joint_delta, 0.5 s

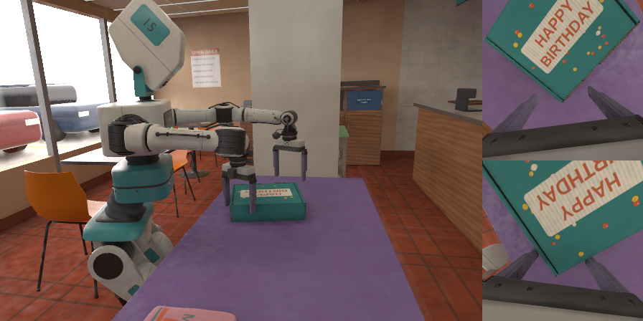R joints 87 15 -99 101 85 -81 42, 389 -11 55, -1 0 -100, 71 -71 0, 118. L joints 90 15 -96 43 -85 86 -107, 629 180 108, 0 0 -100, -70 71 0, 128. Torso joints 301. Base. Camera 321 -1222 529, 6 97 -23, 100 -8 -4

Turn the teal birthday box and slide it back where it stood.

R494486505478470526499500 L554611512635510547524500
